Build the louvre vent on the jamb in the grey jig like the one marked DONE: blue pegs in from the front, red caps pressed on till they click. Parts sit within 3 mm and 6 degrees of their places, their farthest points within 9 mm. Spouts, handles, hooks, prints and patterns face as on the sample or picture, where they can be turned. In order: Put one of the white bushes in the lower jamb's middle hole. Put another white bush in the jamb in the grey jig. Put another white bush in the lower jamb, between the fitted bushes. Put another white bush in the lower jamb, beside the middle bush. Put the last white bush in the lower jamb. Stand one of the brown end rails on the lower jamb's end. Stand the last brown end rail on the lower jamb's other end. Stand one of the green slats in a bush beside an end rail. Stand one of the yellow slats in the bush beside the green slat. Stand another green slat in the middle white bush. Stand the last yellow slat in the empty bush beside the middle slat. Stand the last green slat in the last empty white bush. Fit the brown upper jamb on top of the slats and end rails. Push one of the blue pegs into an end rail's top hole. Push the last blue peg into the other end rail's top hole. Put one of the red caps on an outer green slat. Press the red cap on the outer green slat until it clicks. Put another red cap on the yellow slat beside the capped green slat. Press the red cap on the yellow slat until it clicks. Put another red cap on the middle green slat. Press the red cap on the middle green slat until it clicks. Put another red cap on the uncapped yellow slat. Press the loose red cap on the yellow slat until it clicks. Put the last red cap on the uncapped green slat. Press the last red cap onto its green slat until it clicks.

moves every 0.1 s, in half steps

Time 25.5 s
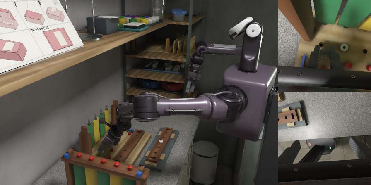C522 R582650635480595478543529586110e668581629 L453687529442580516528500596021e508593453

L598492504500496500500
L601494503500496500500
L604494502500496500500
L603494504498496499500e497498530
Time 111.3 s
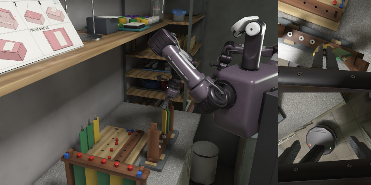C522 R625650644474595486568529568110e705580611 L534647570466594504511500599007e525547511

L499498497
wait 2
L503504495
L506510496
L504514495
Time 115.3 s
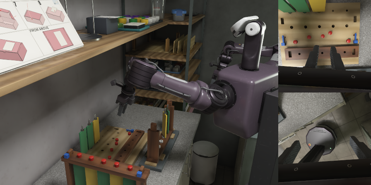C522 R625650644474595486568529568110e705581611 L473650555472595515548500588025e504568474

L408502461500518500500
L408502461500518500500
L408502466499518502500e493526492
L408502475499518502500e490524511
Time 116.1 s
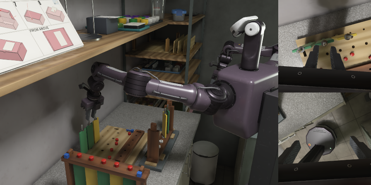C522 R625650644474596486568528568110e705581611 L435652549477595520565500576025e500579477

L486496506502502501500e497506525
hold
hold
hold
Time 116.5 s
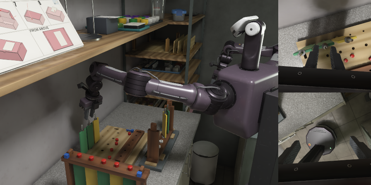C522 R625650643474596486568528568110e705581611 L434652549477595521566499575025e500579479

hold
hold
L504500502
hold
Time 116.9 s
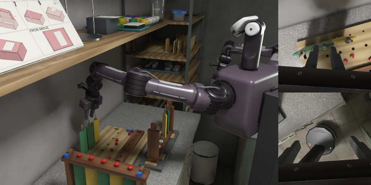C522 R625650644474596486568528568110e705581611 L434652550477595521566500575025e500579479

hold
hold
L499504502
L496514505
L495524506
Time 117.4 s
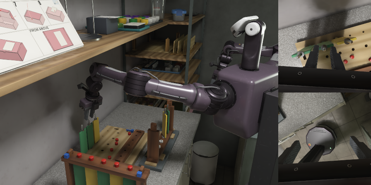C522 R625650643474596486568528568110e705581611 L433653550477595521566499575025e499580480

L496530505
L499526502
L503518499
L504508497
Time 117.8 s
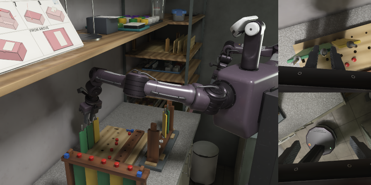C522 R625650644474596486568528568110e705581611 L433659551477595521566500575025e499582482

hold
hold
L501498498500500500475
hold
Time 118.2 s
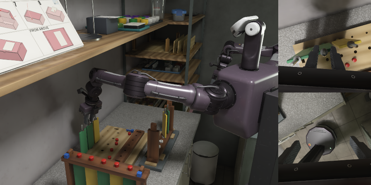C522 R625650644474596486568528568110e705581611 L432660551477595521566500575025e499582482

hold
hold
hold
hold
hold
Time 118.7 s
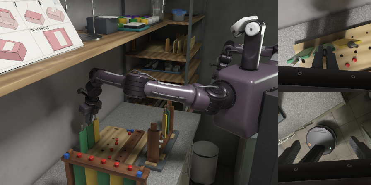C522 R625650644474596486568528568110e705581611 L432660551477595521566500575007e499582482

hold
hold
hold
L504496497
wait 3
L504482497
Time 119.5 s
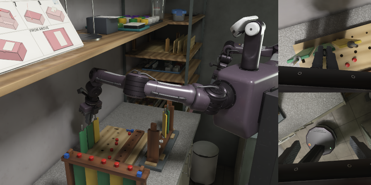C522 R625650644474596486568528568110e705581611 L433660551477595521566500575007e499582482

L504464497
L509442495
L521430493
L548444484
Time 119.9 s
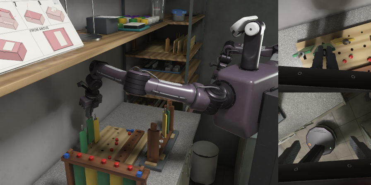C522 R625650644474596486568528568110e705581611 L434648551477595521566500575007e500578480

L575470479
L590486489500492500500e507498454
L599494506500484500500e505496476
L601500521498478499500e502494501
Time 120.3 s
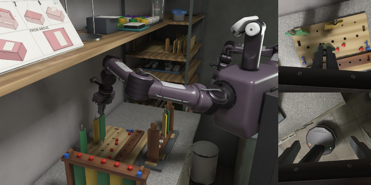C522 R625650643474596486568528568110e705581611 L453644549475595520561500579007e501578469

L599500529499474497500e501484521
L600498533501470498500e504470533
L600498531500468500500e507458544
L599498529500468500500e515446556
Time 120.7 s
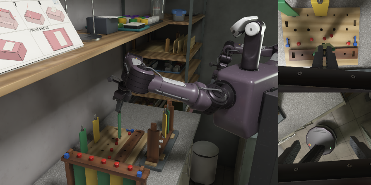C522 R625650644474596486568528568110e705580611 L475644556472595513542500591007e502572474

L599498526500468500500e521442566
L599498529500468500500e526444570
L600498527501470498500e533446574
L600498518501474498500e534452566
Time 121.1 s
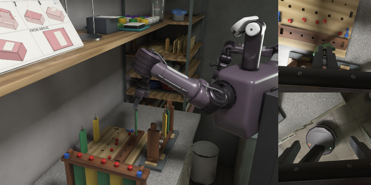C522 R625650644474596486568528568110e705581611 L497644563469595506520500598007e508559488

L601498507501480498500e535456555
L601498489e533462536
L596500472500496500500e526472519
L584500465e528472511
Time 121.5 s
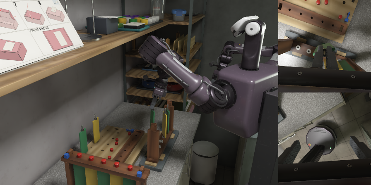C522 R625650644474595486568529568110e705581611 L519644562468595504511500599007e515551496

L567502468e527472509
L541506480e513488509
L519512489e502500510
L505510494
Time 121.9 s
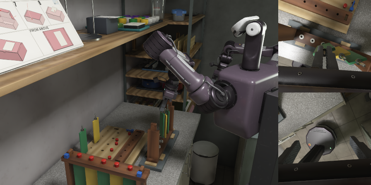C522 R625650644474595486568529568110e705580611 L530646558468595503510500599007e519547497

L501506498
hold
L502500496
hold
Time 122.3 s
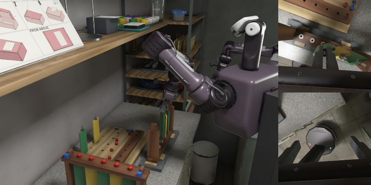C522 R625650644474595486568529568110e705580611 L530647558469595503510500599007e519547498

hold
hold
hold
L497500496
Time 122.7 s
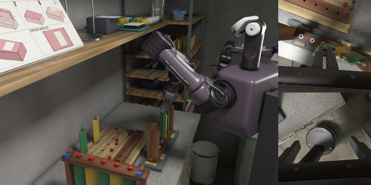C522 R625650644474595486568529568110e705580611 L530647558469595503510500599007e519547498

L495500496
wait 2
L500498496
hold
L500502496
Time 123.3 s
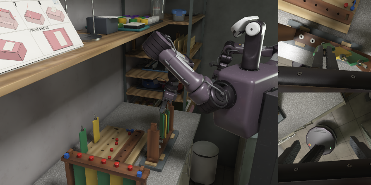C522 R625650644474595486568529568110e705580611 L529647557469595503510500599007e518547498

L502508496
L502512496
L500514496
L500512496
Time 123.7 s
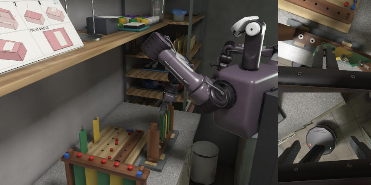C522 R625650644474595486568529568110e705580611 L530650557469595503510500599007e518548499

hold
hold
hold
hold
L500508496
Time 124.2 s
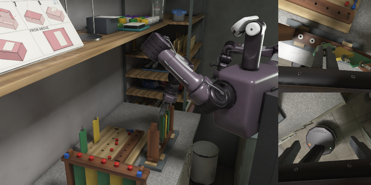C522 R625650644474595486568529568110e705580611 L530650557469595504510500599007e518549499

L500518496
L499522497
L499520497
L500512496
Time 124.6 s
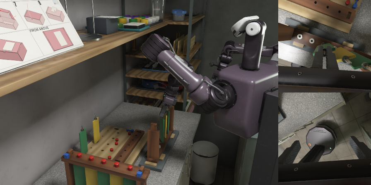C522 R625650644474595486568529568110e705580611 L530653557469595503510500599007e517550501

L500508496
L497502496
L497498496499500497515
hold
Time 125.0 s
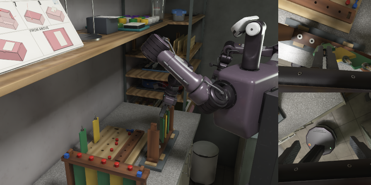C522 R625650644474595486568529568110e705580611 L529653557469595503510500599007e517550501

hold
hold
hold
hold
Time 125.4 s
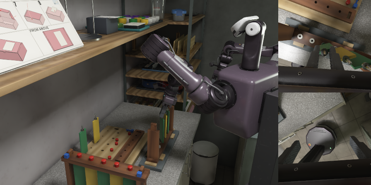C522 R625650644474595486568529568110e705581611 L530653557469595503510500599022e517550501

hold
hold
L486492502500502500500
L467484508500506500500
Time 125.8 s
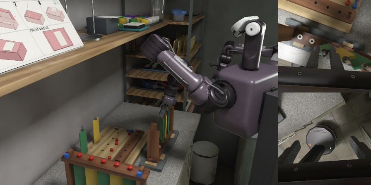C522 R625650644474595486568529568110e705580611 L528653558469595503511500599022e517550500

L439476515500510500500e492500471
L414474516501516498503e490502462
L399484511501520498500
L394496502500520500500e469532458
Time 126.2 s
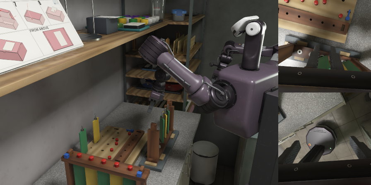C522 R625650644474595486568529568110e705580611 L511648561471595507522500598022e514551491

L393502496500522500500e463546457
L392504494500524500500e465552458
L393504492500524500500e468554464
L394504493500524500500e473550473
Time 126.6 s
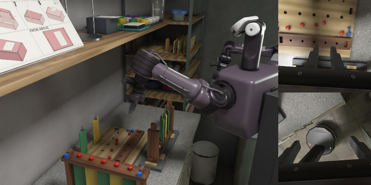C522 R625650644474595486568529568110e705581611 L487649561473596511538500592025e506562481

L394502494502526501500e478544485
L394502497502526501500e484536497
L394504497500524500500e486534511
L396504503500522500500e489526528
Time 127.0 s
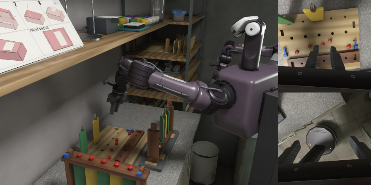C522 R625650644474595486568529568110e705581611 L463650560476596516555500583025e502571479

L399504511500520500500e490526547
L406502519501516503500e493524564
L430502519501512503500e497522561
L459500515e499514551
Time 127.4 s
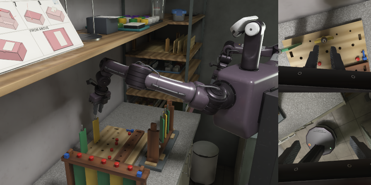C522 R625650644474596486568528568110e705581611 L442652563479596519565500576025e501576490

L484498505500502500500e500512531
L498496499e501506516
hold
hold
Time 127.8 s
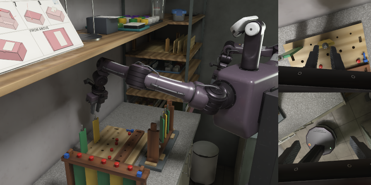C522 R625650643474595486568529568110e705581611 L440651564479596519566500575025e501577492

hold
hold
L504500500
hold
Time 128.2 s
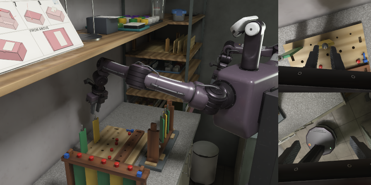C522 R625650644474595486568529568110e705581611 L440652565479596519566500575025e501577493

hold
hold
L499506502
L496516505
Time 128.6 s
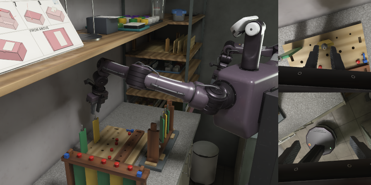C522 R625650643474595486568528568110e705581611 L440652565479596519566500575025e501577493

L495526506
L494530504
L497526501
L501518498
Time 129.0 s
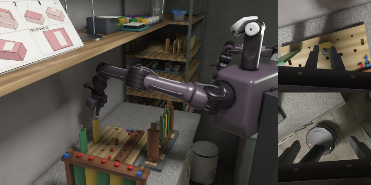C522 R625650644474596486568529568110e705581611 L438659567479596519566500575025e500580496

L502508496
L502502496
hold
L503500499500502500475
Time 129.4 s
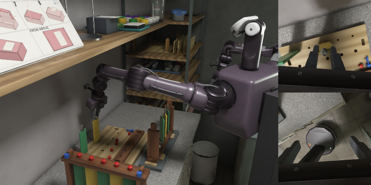C522 R625650644474595486568529568110e705581611 L438660567479596519566500575025e500581496

hold
hold
hold
hold
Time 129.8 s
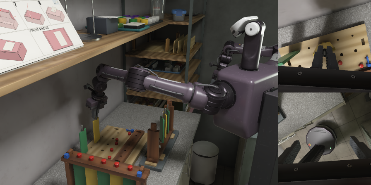C522 R625650644474596486568528568110e705581611 L438660567479596519566500575007e500581496

hold
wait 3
L502496496
hold
L504496495
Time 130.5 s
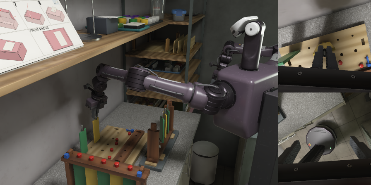C522 R625650644474596486568529568110e705581611 L438660567479596519566500575007e500581496

hold
L502498496
hold
L504496497
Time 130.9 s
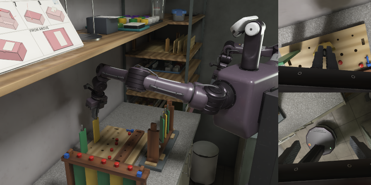C522 R625650644474596486568529568110e705581611 L438660566479596519566500575007e500581495

L504482497
L504464497
L509442495
L521430490
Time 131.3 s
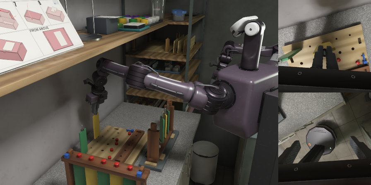C522 R625650644474596486568528568110e705581611 L440650566479596519566500575007e501578495

L550446480
L577472471500498500500
L595486471500488500500
L602494474500478500500e502494454
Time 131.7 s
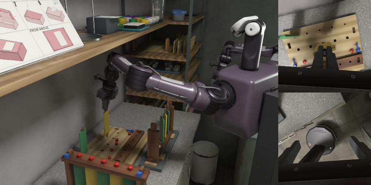C522 R625650643474595486568529568110e705581611 L457644561477596518562500579007e501575481

L601498481500472500500e504490473
L599498484499466497500e507480490
L596498485499464497500e512470503
L595498484500464500500e514464512
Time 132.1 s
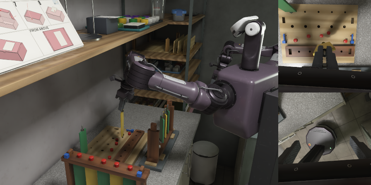C522 R625650644474596486568529568110e705581611 L478644558474596512540500592007e503570476

L596498482500462500500e517456520
L598498481501464498500e523448525
L602498479499468497500e527448527
L604498475498474499500e524456523
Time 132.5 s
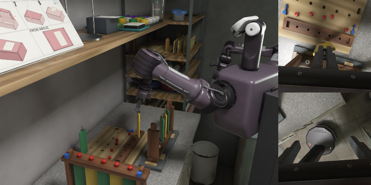C522 R625650644474595486568529568110e705581611 L500644554471596505515500599007e507560480

L602500470500486500500e520468514
L598500464e523464503
L586500462e522470504
L570500466e513482504
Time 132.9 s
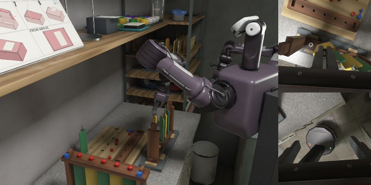C522 R625650644474595486568529568110e705580611 L521644546471596504511500599007e513552481

L546506478499500497500
L522512491
L508512497
L503508499
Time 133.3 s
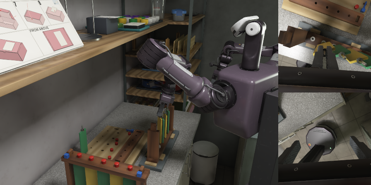C522 R625650644474595486568529568110e705580611 L525646545472596503511500599007e513552482

hold
hold
hold
L500498496
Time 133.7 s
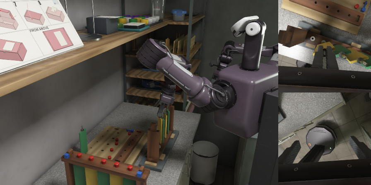C522 R625650644474595486568529568110e705580611 L526646545472596503511500599007e513552482

L499500497
L496506498
L495514497
L497516496
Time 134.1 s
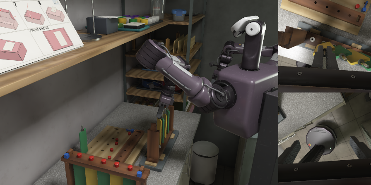C522 R625650644474595486568529568110e705580611 L525649545472596503511500599007e512552483

L499514497
L500508496
L500502496
hold
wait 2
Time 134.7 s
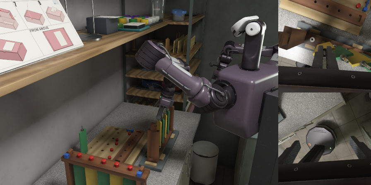C522 R625650644474595486568529568110e705580611 L525650545472596503511500599007e512553484

hold
L497500496
hold
hold
hold
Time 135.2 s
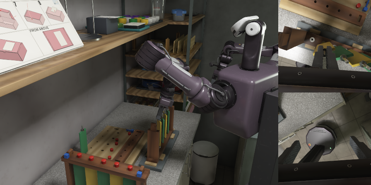C522 R625650644474595486568529568110e705580611 L524651545472596503511500599007e511554483

L499508497
L499518497
L499522497
L499520497
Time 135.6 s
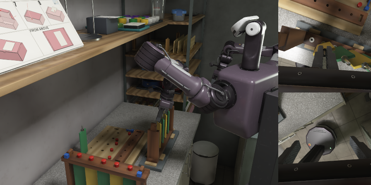C522 R625650644474595486568529568110e705580611 L524654545472596503511500599007e511555485

L500510496
L500506496
L497502496500500500500
L497498496500500500515
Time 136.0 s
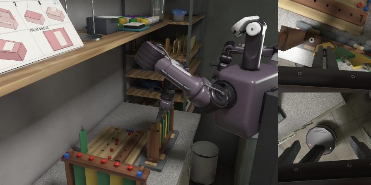C522 R625650644474595486568529568110e705580611 L525654545472596503511500599007e511555486

L500496496
hold
hold
hold
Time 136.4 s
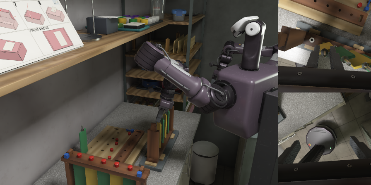C522 R625650644474595486568529568110e705580611 L524653545472596503511500599022e511555485

hold
hold
L499500497
L499500497
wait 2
